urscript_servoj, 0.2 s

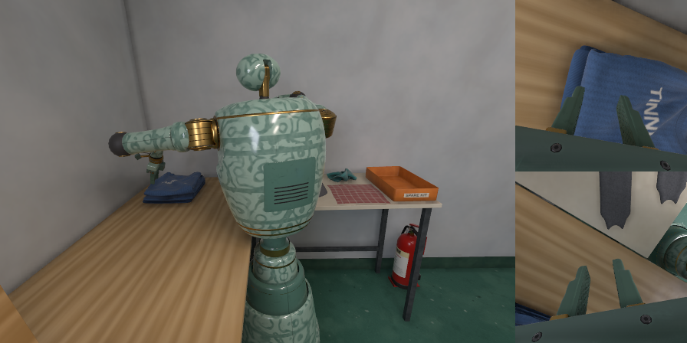R joints 113 14 -105 90 142 -105 -8, 459 -51 1058, -8 -11 -99, -92 -38 12, 30. L joints 85 66 -92 91 -140 78 82, 548 465 938, 34 22 -91, 90 -35 25, 41. Torso joints 346. Base. Camera -804 321 1357, 90 -29 -31, -32 -95 -4
servoj([1.9771, 0.2469, -1.8328, 1.5639, 2.4826, -1.8404, -0.1391]) # right
rq_move(186) # right
servoj([1.4813, 1.1520, -1.6057, 1.5926, -2.4357, 1.3636, 1.4393]) # left
rq_move(159) # left
set_torso([0.346])
set_base([0.000, 0.000, 0.0000])

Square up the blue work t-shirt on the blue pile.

servoj([1.9770, 0.2490, -1.8325, 1.5657, 2.4821, -1.8397, -0.1396]) # right
servoj([1.4865, 1.0775, -1.6015, 1.5476, -2.4361, 1.3722, 1.4185]) # left
set_base([0.000, -0.001, 0.0337])
